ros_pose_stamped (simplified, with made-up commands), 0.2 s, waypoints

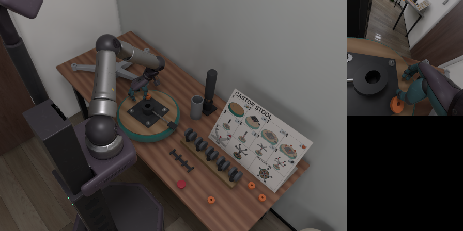R 428 285 94, 0 0 -100, -89 46 0, 37, tips 21 24 124, 24 76 125, 6 76 125, -10 40 66, -22 39 59. Base. Camera -192 -673 1307, 43 47 -77, 74 -67 1
pose: {position: {x: 0.4276, y: 0.2848, z: 0.0935}, orientation: {x: 0.520, y: -0.854, z: 0.000, w: 0.000}}
gripper: {position: 0.0374}
thumb: {thumb_x: 0.0212, thumb_y: 0.0238, thumb_z: 0.1235}
index: {index_x: 0.0238, index_y: 0.0761, index_z: 0.1252}
middle: {middle_x: 0.0061, middle_y: 0.0763, middle_z: 0.1254}
ring: {ring_x: -0.0102, ring_y: 0.0404, ring_z: 0.0660}
little: {little_x: -0.0217, little_y: 0.0394, little_z: 0.0593}
base: {forward: 0.0000, left: 0.0000, turn_left: 0.000}

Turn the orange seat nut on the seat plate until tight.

pose: {position: {x: 0.4496, y: 0.2954, z: 0.0920}, orientation: {x: 0.523, y: -0.853, z: 0.000, w: -0.001}}
gripper: {position: 0.0400}
thumb: {thumb_x: 0.0120, thumb_y: 0.0207, thumb_z: 0.1240}
index: {index_x: 0.0239, index_y: 0.0769, index_z: 0.1259}
middle: {middle_x: 0.0060, middle_y: 0.0763, middle_z: 0.1254}
ring: {ring_x: -0.0103, ring_y: 0.0402, ring_z: 0.0654}
little: {little_x: -0.0214, little_y: 0.0393, little_z: 0.0590}
base: {forward: -0.0001, left: 0.0001, turn_left: 0.000}
